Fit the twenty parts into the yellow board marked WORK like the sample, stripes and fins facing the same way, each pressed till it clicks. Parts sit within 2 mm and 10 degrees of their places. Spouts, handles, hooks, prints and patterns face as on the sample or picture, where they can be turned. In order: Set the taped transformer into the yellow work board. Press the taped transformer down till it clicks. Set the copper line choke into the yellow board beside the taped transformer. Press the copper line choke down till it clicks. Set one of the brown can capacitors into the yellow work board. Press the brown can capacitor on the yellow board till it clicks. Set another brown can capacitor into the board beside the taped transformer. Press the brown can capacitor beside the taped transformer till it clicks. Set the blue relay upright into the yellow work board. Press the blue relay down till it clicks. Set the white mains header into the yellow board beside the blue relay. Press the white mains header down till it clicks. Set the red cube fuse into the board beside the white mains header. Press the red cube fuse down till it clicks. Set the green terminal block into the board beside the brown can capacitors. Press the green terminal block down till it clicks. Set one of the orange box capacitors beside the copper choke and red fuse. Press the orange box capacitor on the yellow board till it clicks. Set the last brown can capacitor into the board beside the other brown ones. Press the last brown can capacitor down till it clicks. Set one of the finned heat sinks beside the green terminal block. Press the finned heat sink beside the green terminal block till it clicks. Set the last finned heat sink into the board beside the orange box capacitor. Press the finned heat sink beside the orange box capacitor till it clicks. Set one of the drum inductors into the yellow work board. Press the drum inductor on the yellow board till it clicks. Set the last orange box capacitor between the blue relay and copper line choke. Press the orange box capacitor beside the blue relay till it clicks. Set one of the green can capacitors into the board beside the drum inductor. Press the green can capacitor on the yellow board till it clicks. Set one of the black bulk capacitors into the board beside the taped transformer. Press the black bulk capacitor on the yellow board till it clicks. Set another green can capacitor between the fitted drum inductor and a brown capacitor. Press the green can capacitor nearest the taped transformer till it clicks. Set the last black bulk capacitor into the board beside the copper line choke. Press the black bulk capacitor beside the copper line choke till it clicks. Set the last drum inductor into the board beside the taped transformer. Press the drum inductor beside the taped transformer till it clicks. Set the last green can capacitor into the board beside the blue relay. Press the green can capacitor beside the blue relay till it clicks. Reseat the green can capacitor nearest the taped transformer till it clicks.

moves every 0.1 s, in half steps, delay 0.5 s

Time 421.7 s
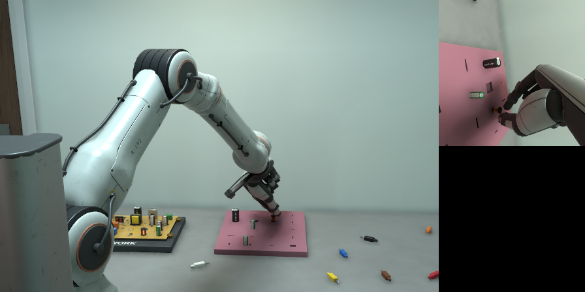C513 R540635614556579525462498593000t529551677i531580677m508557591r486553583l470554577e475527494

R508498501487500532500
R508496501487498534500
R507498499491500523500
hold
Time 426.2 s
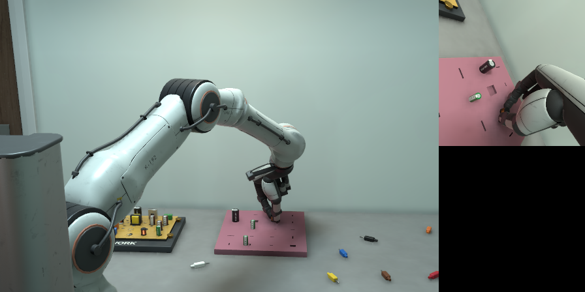C513 R541641614524596513462497593000t530552677i531583678m508557591r486553583l470554577e486542499

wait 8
R499494498500486500500
R499494498500472500500
R499494498500468500500
R497494497500468500500
R499494498500468500500
R499494498500472503500
R497494497500482503500
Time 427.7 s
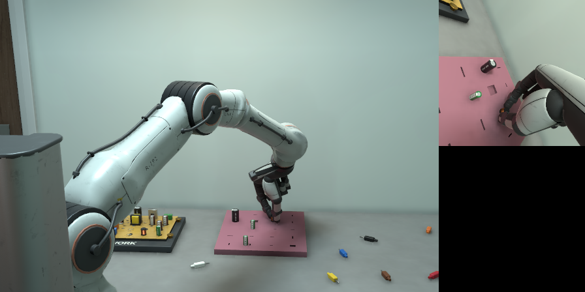C513 R541640614523596515453497588000t531552677i531583678m508557591r486553583l470554577e488545499

hold
hold
hold
hold
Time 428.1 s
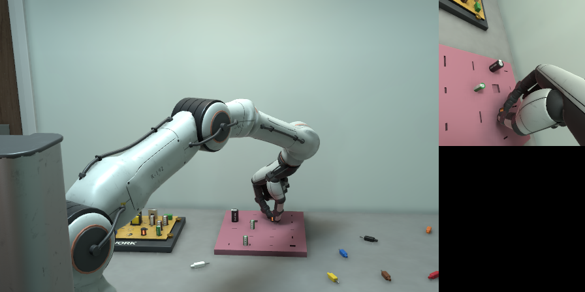C513 R541640615519596520433497575000t534552677i530583678m508557591r486553583l470554577e492554501

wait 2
R499494498500516500500
R499496498500532500500
R497494497500536500500
R497494497502536499500
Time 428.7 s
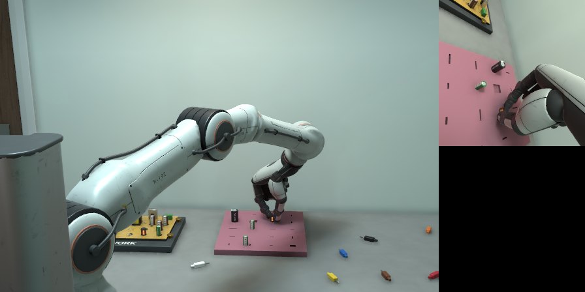C513 R541640615517596521431497573000t534552677i530584678m508557591r486553583l470554577e492556502

R497494497500536497500
R497494497500536497500
R499494498499536498500
R499494498499536498500
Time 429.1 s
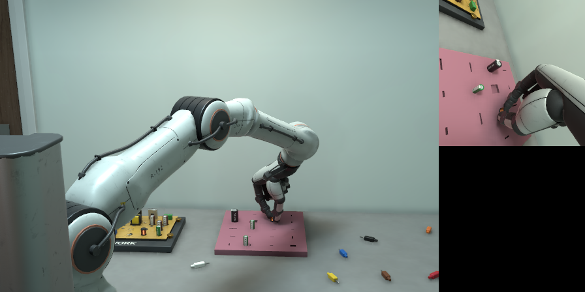C513 R541640614520597517446497584000t532552677i531583678m508557591r486553583l470554577e489548500

R499496498500536497500
R497494497500534497500
R496494498500520500500
hold
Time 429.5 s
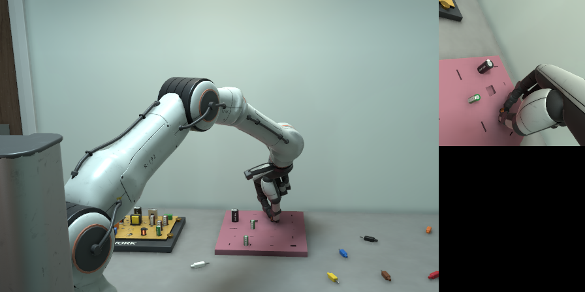C513 R541640614524597510472497596000t530552677i531583678m508557591r486553583l470554577e484539499

hold
R499496498500500497500
hold
hold
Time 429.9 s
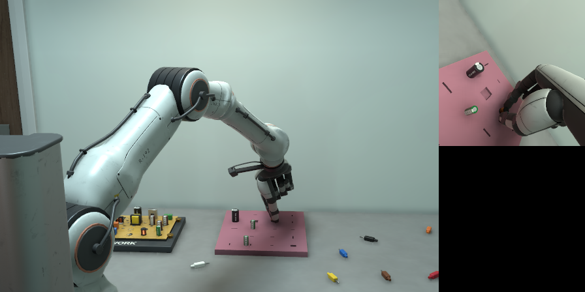C513 R541640613526597505494497600000t529552677i531583678m508557591r486553583l470554577e480535498

hold
hold
hold
hold
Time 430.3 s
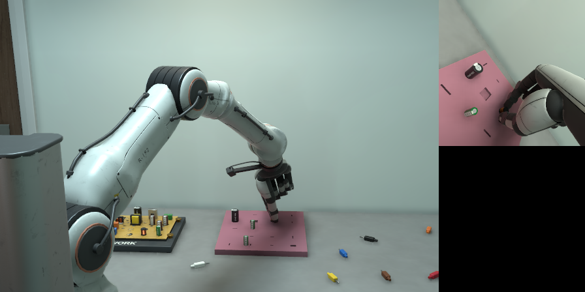C513 R541640614527596505494497600000t530552677i531583678m508557591r486553583l470554577e480535498

hold
hold
hold
hold
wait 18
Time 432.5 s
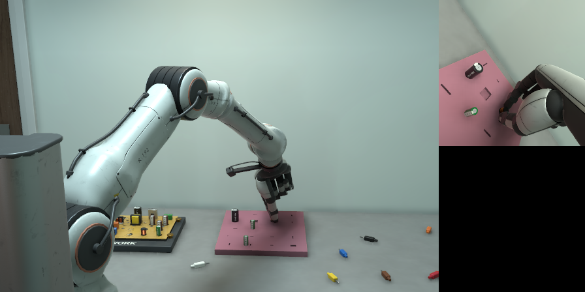C513 R541640614527596505494497600000t530552677i531583678m508557591r486553583l470554577e480535498

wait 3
Rt500501500
R499498498t499501500
R499500498t499502500
Rt499505499
Rt501508498
Rt502511497
R497500497t503514496
hold
Rt501504499i499487495
Rt501505499
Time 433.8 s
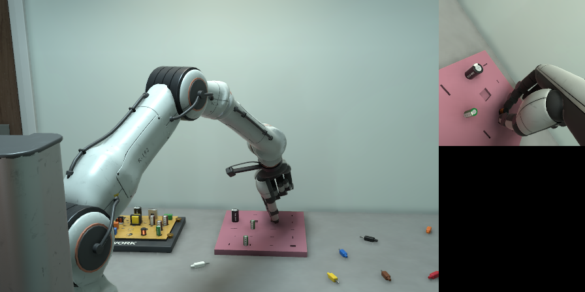C513 R541640614527596505494497600000t529550678i530581677m508557591r486553583l470554577e480535499

Rt501507498
Rt502510497
Rt503514495
Rt503516494
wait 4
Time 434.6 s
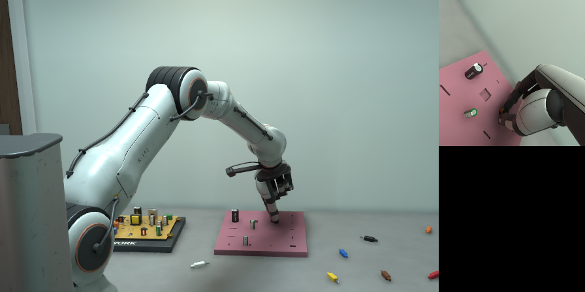C513 R541640614527596504494497600000t529550678i530580677m508557591r486553583l470554577e480535499

hold
R499494498500496500500
R499492498500492500500
R499490498500492500500
R499488498500492500500
R499488498501490502500
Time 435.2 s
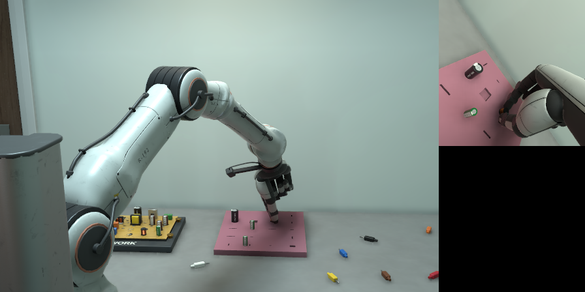C513 R541640614527596505494497600000t529550677i530580677m508557591r486553583l470554577e480535499

R499488498501492502500
R499488498500496500500
hold
hold
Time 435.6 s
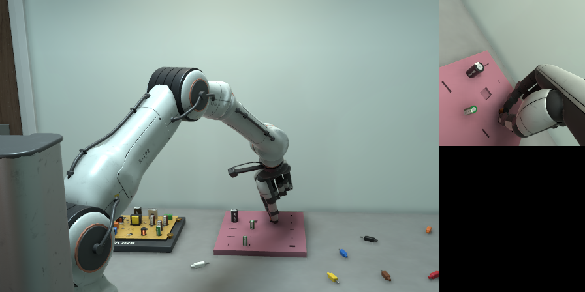C513 R541640614527596506488497599000t530550677i531581677m508557591r486553583l470554577e481536498

hold
R499494498
hold
hold
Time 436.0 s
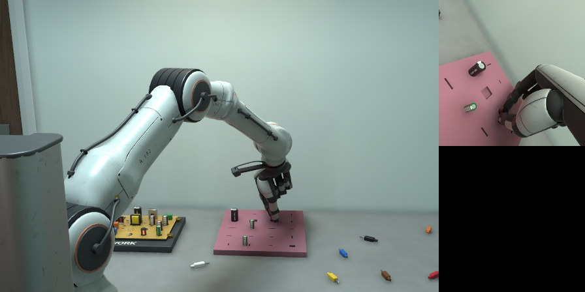C513 R541639614526596507484497599000t530550677i531581677m508557591r486553583l470554577e481536498

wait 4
R499496498
R499500498
R499500498
R497498497
R497498497
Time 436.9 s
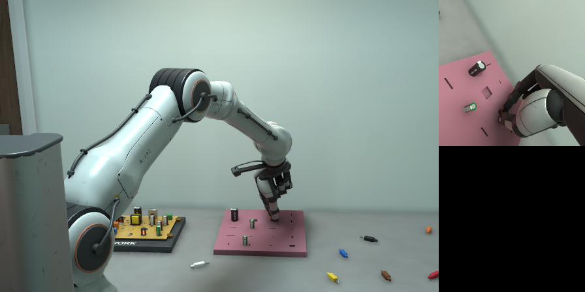C513 R541639614526596507484497599000t530550677i531581677m508557591r486553583l470554577e481536498

hold
hold
Rt502497500i500498499
Rt505489500i500506500
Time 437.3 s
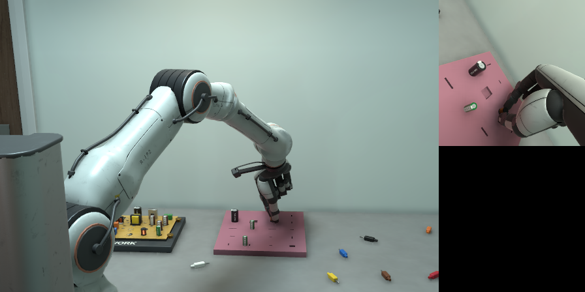C513 R541640614526596507484497599000t530551677i531581677m508557591r486553583l470554577e482537498

Rt507488499i499506500
Rt505489499i499506500
Rt498500500
Rt495505501i500500501
Rt494507501
Ri500498501
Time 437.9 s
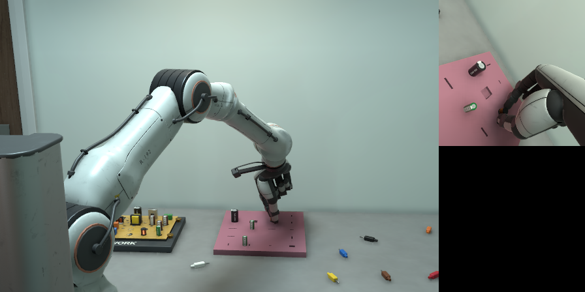C513 R541640614526596507484497599008t535542677i530585677m508557591r486553583l470554577e482537498

hold
Rt499501500
hold
hold
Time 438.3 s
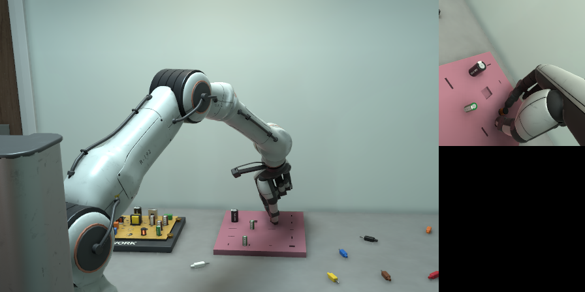C513 R541640614526596507484497599008t532543677i530587678m508557591r486553583l470554577e482537498

hold
hold
R499484498
R496470495500504500500
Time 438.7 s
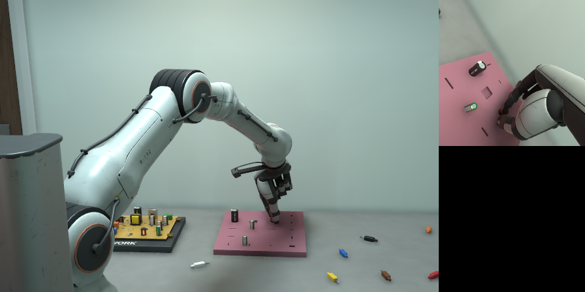C513 R541640614526596507484497599005t530545677i530586678m508557591r486553583l470554577e482537498

R489466491500516500500
R480470485500528500500
R476472484500534500500
R479478484500534500500
R480486485499532498500
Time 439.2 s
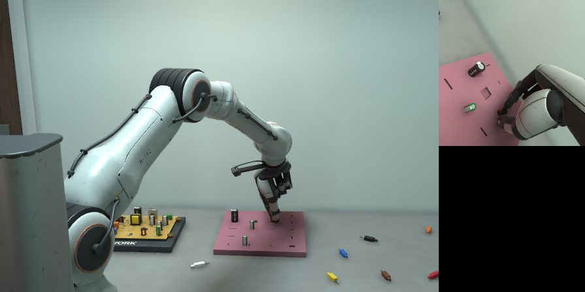C513 R541637613526596507485497599005t530545677i530586678m508557591r486553583l470554577e481535498

R481488487499530498500
R481488487499528498500
R483490486499528498500
R480494485499530498500
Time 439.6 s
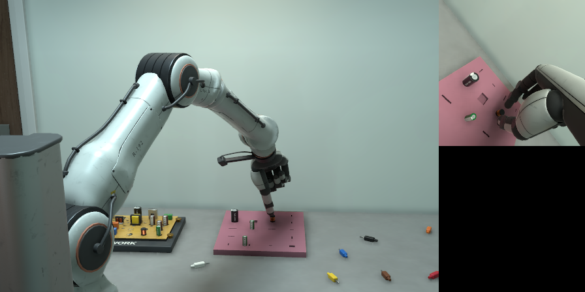C513 R537632610526597501508496600005t530545677i530586678m508557591r486553583l470554577e474527495

R481492487499530498500
R479494484497534500500
R475494479497544500500
R471496478499552498500
